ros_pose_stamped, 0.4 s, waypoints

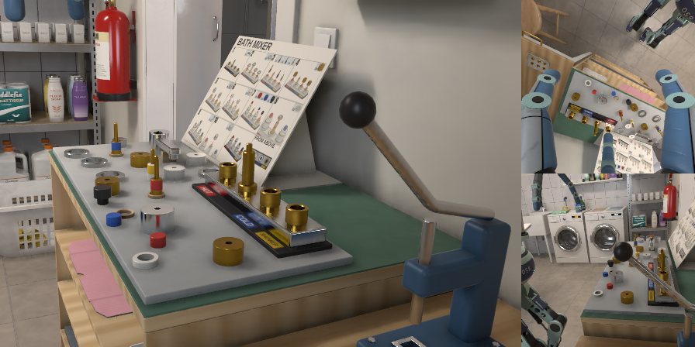R 395 -191 318, 0 0 -100, 0 100 0, 142, tips 0 -82 147, 71 41 147, -71 41 147. Base. Camera 376 -860 325, 42 86 -28, 91 -42 5
pose: {position: {x: 0.3947, y: -0.1907, z: 0.3177}, orientation: {x: 0.000, y: -1.000, z: 0.000, w: 0.000}}
gripper: {position: 0.1421}
thumb: {thumb_x: 0.0000, thumb_y: -0.0818, thumb_z: 0.1467}
index: {index_x: 0.0707, index_y: 0.0407, index_z: 0.1468}
middle: {middle_x: -0.0707, middle_y: 0.0407, middle_z: 0.1468}
base: {forward: 0.0000, left: 0.0000, turn_left: 0.000}

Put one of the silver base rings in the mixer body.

base: {forward: 0.0113, left: 0.0026, turn_left: 0.000}
